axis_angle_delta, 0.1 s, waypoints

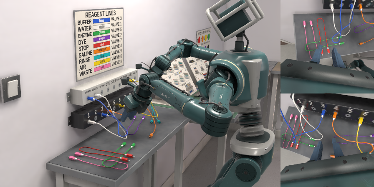R 453 141 1038, 49 26 -83, 47 -88 0, 30. L 368 396 1041, 55 -20 -81, -34 -94 1, 31. Base. Camera -285 1601 1516, 43 -86 -26, -90 -45 1

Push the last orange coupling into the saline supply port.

right position: -2.4 -1.3 -3.4; rotation: -0.01 0.01 1.00 25.6
left position: 0.0 0.0 -0.1
base: 0.0 0.0 0.0
